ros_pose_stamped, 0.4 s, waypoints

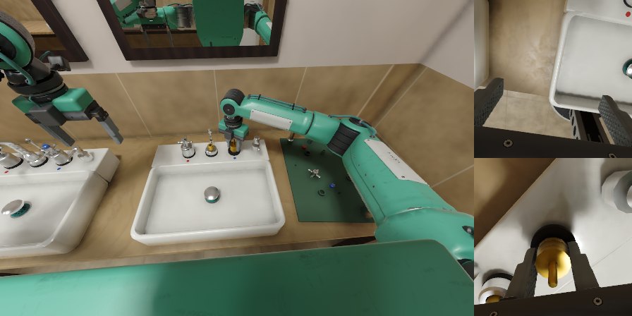R 606 -29 130, 0 0 -100, -56 -83 0, 34. L 446 334 351, 0 0 -100, 0 -100 0, 110. Base. Camera 132 -4 628, 63 -5 -77, -8 -100 0
right_pose: {position: {x: 0.6060, y: -0.0285, z: 0.1300}, orientation: {x: 0.957, y: -0.291, z: 0.000, w: 0.002}}
right_gripper: {position: 0.0345}
left_pose: {position: {x: 0.4460, y: 0.3335, z: 0.3506}, orientation: {x: -1.000, y: 0.000, z: 0.001, w: 0.002}}
left_gripper: {position: 0.1100}
base: {forward: 0.0000, left: 0.0000, turn_left: 0.000}

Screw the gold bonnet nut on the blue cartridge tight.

right_pose: {position: {x: 0.6060, y: -0.0284, z: 0.1301}, orientation: {x: 0.958, y: -0.285, z: 0.000, w: 0.003}}
right_gripper: {position: 0.0505}
left_pose: {position: {x: 0.4459, y: 0.3333, z: 0.3507}, orientation: {x: -1.000, y: 0.000, z: 0.001, w: 0.003}}
base: {forward: 0.0001, left: 0.0001, turn_left: 0.000}
